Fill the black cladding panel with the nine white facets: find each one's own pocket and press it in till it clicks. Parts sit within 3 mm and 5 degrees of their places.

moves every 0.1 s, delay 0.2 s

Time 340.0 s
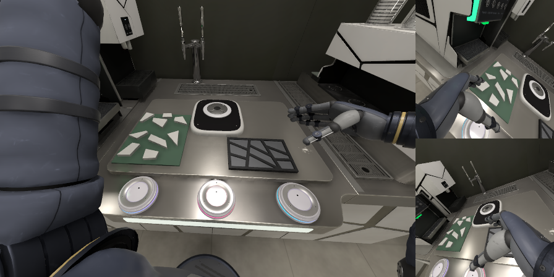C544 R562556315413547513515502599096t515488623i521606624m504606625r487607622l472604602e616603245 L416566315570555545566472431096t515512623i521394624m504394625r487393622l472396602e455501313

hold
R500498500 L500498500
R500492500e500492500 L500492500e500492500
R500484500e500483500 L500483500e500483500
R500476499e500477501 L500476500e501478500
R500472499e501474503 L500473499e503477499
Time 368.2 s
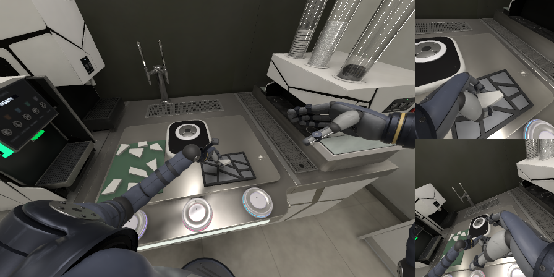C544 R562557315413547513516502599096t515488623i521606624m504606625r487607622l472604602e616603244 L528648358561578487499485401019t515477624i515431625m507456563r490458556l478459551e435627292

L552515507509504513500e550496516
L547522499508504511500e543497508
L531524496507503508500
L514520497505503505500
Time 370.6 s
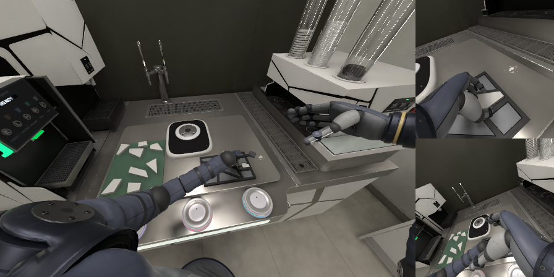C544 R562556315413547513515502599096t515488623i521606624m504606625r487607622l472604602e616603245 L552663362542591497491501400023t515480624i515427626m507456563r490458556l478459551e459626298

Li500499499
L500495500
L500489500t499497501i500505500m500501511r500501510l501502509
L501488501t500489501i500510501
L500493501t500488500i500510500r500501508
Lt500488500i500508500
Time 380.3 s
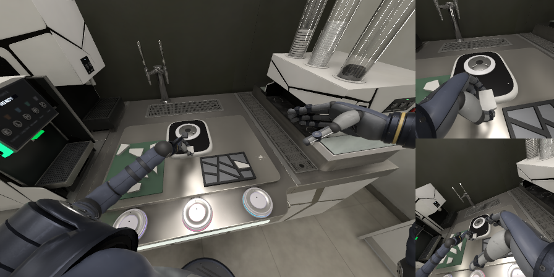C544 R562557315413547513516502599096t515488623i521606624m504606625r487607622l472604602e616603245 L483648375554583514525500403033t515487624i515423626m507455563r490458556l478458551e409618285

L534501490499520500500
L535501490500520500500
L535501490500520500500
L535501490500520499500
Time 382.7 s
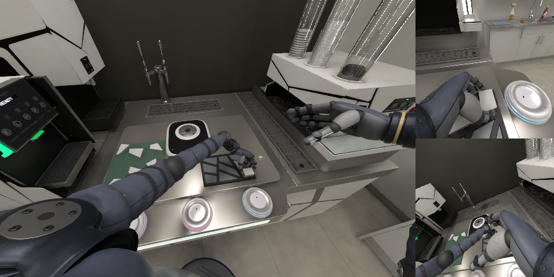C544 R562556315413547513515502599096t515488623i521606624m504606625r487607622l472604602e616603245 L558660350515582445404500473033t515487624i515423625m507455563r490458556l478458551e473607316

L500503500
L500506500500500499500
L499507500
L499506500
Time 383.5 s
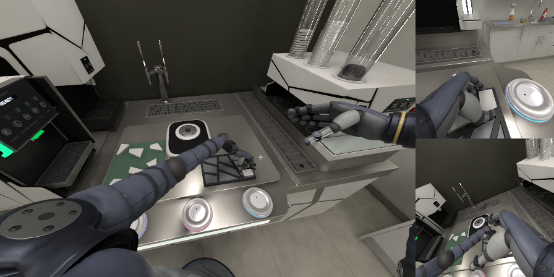C544 R562557315413547513515502599096t515488623i521606624m504606625r487607622l472604602e616603245 L558663350516582445404501472033t515487624i515423626m507455563r490458556l478458551e475607316

Lt500502500i500498500r500501500
Lt499504500i500497500
Lt499504500i500497500
hold
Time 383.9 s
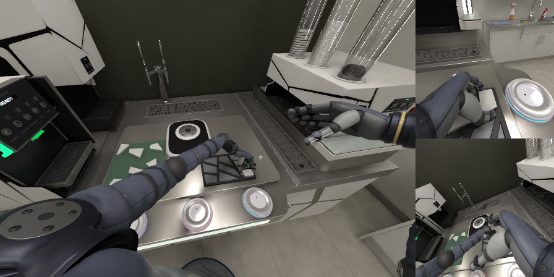C544 R562557315413547513515502599096t515488623i521606624m504606625r487607622l472604602e616603245 L558663350516582445404501472036t516489625i515420626m507455563r490458556l478458551e475607316

hold
Lt499503500
hold
L500501500t500501500
Lt500498500
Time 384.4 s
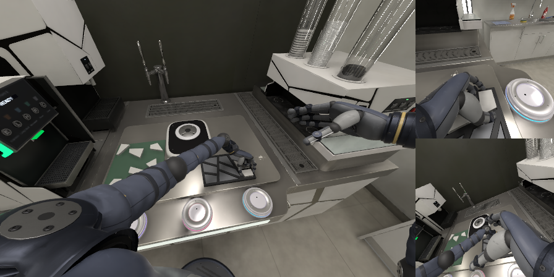C544 R562557315413547513515502599096t515488623i521606624m504606625r487607622l472604602e616603245 L558663350516582445404501472041t515493625i515418626m507455563r490458556l478458551e475607316

L500500500
L500494500
L500488500t500497500i500504500m500501512r500502510l501503509
L500488500t500489500i500511500
L500493499t500489500i500512500
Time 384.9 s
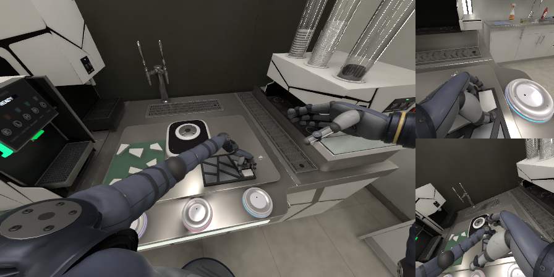C544 R562557315413547513515502599096t515488623i521606624m504606625r487607622l472604602e616603245 L558661350516582446404500472038t515491625i515419626m507456565r490459558l479459553e473607316

L500498500t500490500i500506500l500500502
L500502500t500494500i500503500
L500504500t501497499i501508498m500500499r500500499
L500505500t500498500i500504500m499500500r500499500
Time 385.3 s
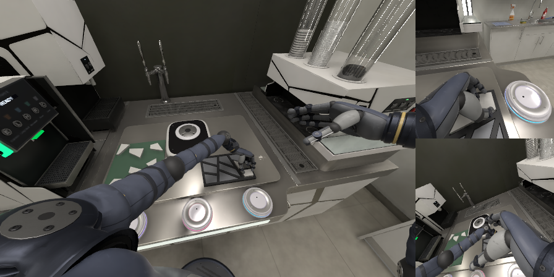C544 R562556315413547513515502599096t515488623i521606624m504606625r487607622l472604602e616603245 L558660350516582445404500472021t515479625i515429626m507456574r490460566l479461560e473607316

L500505500t500498500i500502500
L500505500t500493499i500504499m500500499r500500499l500500499
L500505499t500487497i501511497m500500497r500500497l500500497
Lt499486497i501512497l501500497
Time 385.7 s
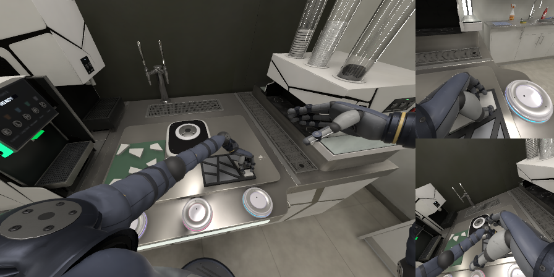C544 R562556315413547513515502599096t515488623i521606624m504606625r487607622l472604602e617603245 L558661351516582445404501472016t517477624i515434625m506456574r490459566l479461559e474607316

Li501507498m500500497r500500497l501499497
Lt497506502i499490503m500500502r500500502l500500502
L500500500500499499500t496510503r500500502l500500502
L498487500499497500500t495511503
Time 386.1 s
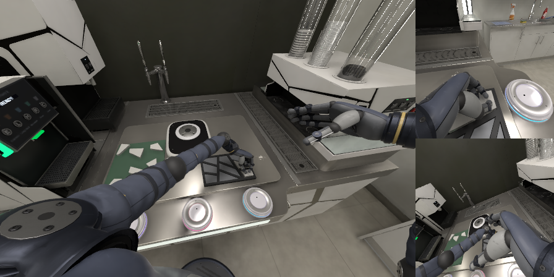C544 R562557315413547513515502599096t515488623i521606624m504606625r487607622l472604602e616603245 L558662350516582445404500472001t518466622i516443623m506456571r490460563l479461557e474607316

L496476499499496500500t496509502i499493501m500500502r500500502l500500501
L498478500500497500500t499502500i500498500m500500501l500500501
Lt501498499e498503498
L500498499t501496499i499502500
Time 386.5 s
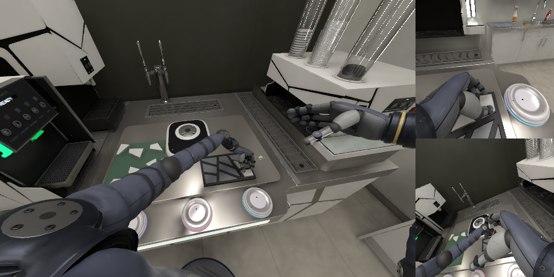C544 R562556315413547513515502599096t515488623i521606624m504606625r487607622l472604602e616603245 L557654350519582446405500468018t514477625i515432626m506456574r490460566l479461559e468608316

L495487499499498500500t501505500i499493500e494506496
L486465501498495501500t501509500i500490500
L476453501497492501500
L467452500497491501500
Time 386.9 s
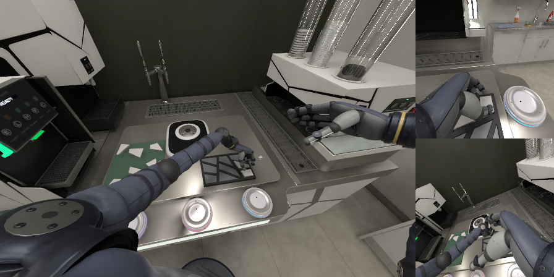C544 R562557315413547513515502599096t515488623i521606624m504606625r487607622l472604602e616603244 L554648350520581445406499465022t515479625i515427626m506456574r490460566l479461559e464610315

L461457500497492501500
L458462501497492501500
L454468501496492502500
L451472500496492502500
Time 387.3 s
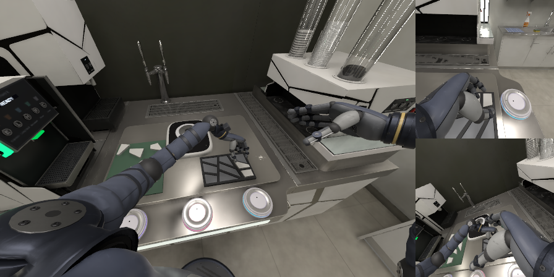C544 R562557315413547513515502599096t515488623i521606624m504606625r487607622l472604602e617603245 L540629351526580446412497453029t515483625i515423626m506456574r490460566l479461559e447610316

L448476500496492502500
L445480500497492502500
L444483501498492502500
L444486501498492501500
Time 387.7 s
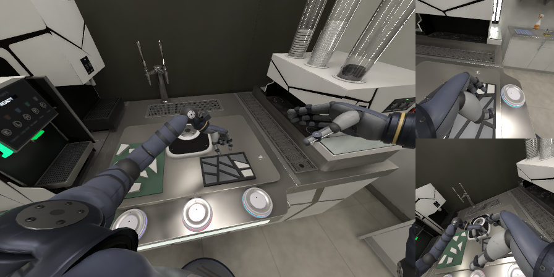C544 R562557315413547513515502599096t515488623i521606624m504606625r487607622l472604602e616603245 L518618351531578446419492442029t515483625i515423626m506456574r490460566l479461559e428607313

L444489500498493501500
L443492500498493502500
L443495500499492502500
L443498500500492501500
